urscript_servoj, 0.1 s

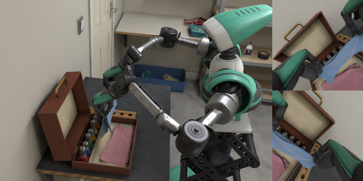R joints 105 10 -90 83 -117 78 -112, 565 87 191, -1 -1 -100, 99 12 -1, 0, tips 16 38 123, 26 48 125, 6 49 124, -10 43 56, -22 42 51. L joints 79 67 -60 109 67 -73 36, 550 278 188, 0 -1 -100, -100 8 0, 0, tips 17 -35 123, 25 -47 125, 7 -45 124, -10 -43 56, -22 -42 51. Torso joints 237. Base. Camera 273 1226 931, 12 -84 -53, -98 -19 6
servoj([1.8279, 0.1763, -1.5656, 1.4411, -2.0421, 1.3646, -1.9461]) # right
rq_move(255) # right
set_thumb([0.016, 0.038, 0.123]) # right
set_index([0.026, 0.048, 0.125]) # right
set_middle([0.006, 0.049, 0.124]) # right
set_ring([-0.010, 0.043, 0.056]) # right
set_little([-0.022, 0.042, 0.051]) # right
servoj([1.3798, 1.1757, -1.0498, 1.8996, 1.1617, -1.2797, 0.6200]) # left
rq_move(255) # left
set_thumb([0.017, -0.035, 0.123]) # left
set_index([0.025, -0.047, 0.125]) # left
set_middle([0.007, -0.045, 0.124]) # left
set_ring([-0.010, -0.043, 0.056]) # left
set_little([-0.022, -0.042, 0.051]) # left
set_torso([0.237])
set_base([0.000, 0.000, 0.0000])

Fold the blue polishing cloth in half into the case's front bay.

servoj([1.8243, 0.0329, -1.5714, 1.2952, -2.0481, 1.3536, -1.9432]) # right
set_thumb([0.017, 0.057, 0.116]) # right
set_index([0.020, 0.037, 0.121]) # right
set_middle([0.005, 0.042, 0.120]) # right
set_ring([-0.011, 0.043, 0.056]) # right
set_little([-0.021, 0.041, 0.051]) # right
servoj([1.3503, 1.2478, -1.0259, 1.8479, 1.2170, -1.2262, 0.5168]) # left
set_thumb([0.017, -0.051, 0.117]) # left
set_index([0.020, -0.037, 0.120]) # left
set_middle([0.005, -0.038, 0.120]) # left
set_little([-0.021, -0.042, 0.051]) # left
set_base([0.000, 0.000, -0.0002])
